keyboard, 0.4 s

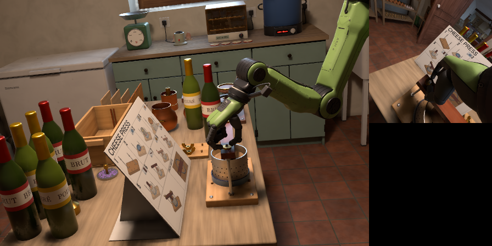R 57 476 971, 2 100 -2, -95 1 -31, 10, tips 16 29 107, 18 64 108, 6 45 62, -10 43 56. Base. Camera 1408, -5 37 93, 99 12 0

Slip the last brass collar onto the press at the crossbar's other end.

> a1 f3 s1 x2 thumb 0 -3 1 index -1 2 0 middle 0 -2 5 ring 0 -2 4
